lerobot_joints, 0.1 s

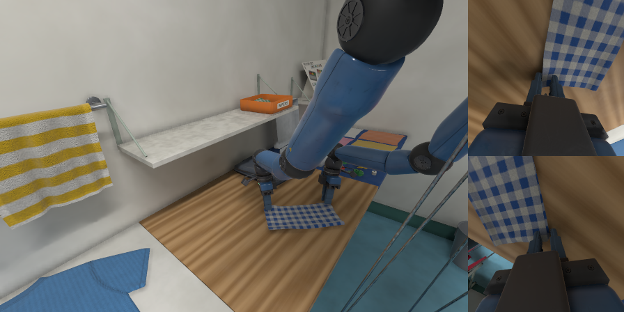R joints -13 16 65 10 -86 -64, 491 -78 803, -11 16 -98, 96 -23 -14, 20. L joints -3 28 47 3 -84 -101, 544 182 803, -16 -4 -99, -96 23 15, 20. Torso joints 779. Base. Camera -193 504 1408, 89 -22 -41, -27 -96 -6
{"right_j1.pos": -13.2, "right_j2.pos": 16.4, "right_j3.pos": 65.2, "right_j4.pos": 10.3, "right_j5.pos": -85.5, "right_j6.pos": -63.9, "right_grip.pos": 22, "left_j1.pos": -2.8, "left_j2.pos": 28.1, "left_j3.pos": 47.1, "left_j4.pos": 2.9, "left_j5.pos": -84.4, "left_j6.pos": -100.8, "left_grip.pos": 21, "t1.pos": 778.9, "forward.pos": 0.0, "left.pos": 0.0, "turn_left.pos": 0.0}

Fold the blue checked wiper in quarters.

{"right_j1.pos": -12.4, "right_j2.pos": 17.8, "right_j3.pos": 65.8, "right_j4.pos": 10.2, "right_j5.pos": -87.6, "right_j6.pos": -64.3, "right_grip.pos": 25, "left_j1.pos": -3.1, "left_j2.pos": 30.0, "left_j3.pos": 46.5, "left_j4.pos": 2.9, "left_j5.pos": -85.6, "left_j6.pos": -100.4, "left_grip.pos": 25, "t1.pos": 778.9, "forward.pos": 0.0, "left.pos": 0.0, "turn_left.pos": 0.0}
